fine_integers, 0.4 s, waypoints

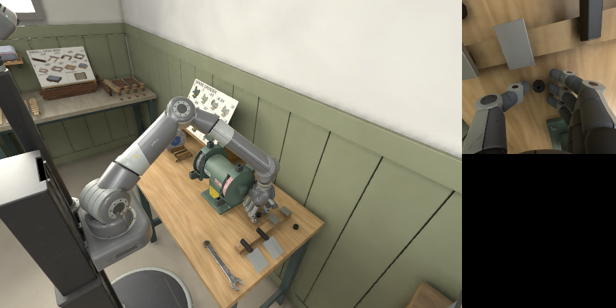R 620 -178 25, 0 0 -100, -97 25 0, 35, tips 0 -30 176, 30 28 178, 0 28 178, -30 28 178. Base. Camera 34 -645 882, 52 62 -58, 79 -61 5
61976,-17796,2482,-19293,24793,-57,3538,0,-3047,17608,3034,2806,17789,0,2821,17784,-3034,2807,17782,0,0,0

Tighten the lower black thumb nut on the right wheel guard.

61960,-17853,2437,-18891,25105,-55,3422,0,-2806,17605,3034,2612,17785,0,2614,17786,-3034,2614,17779,25,0,0
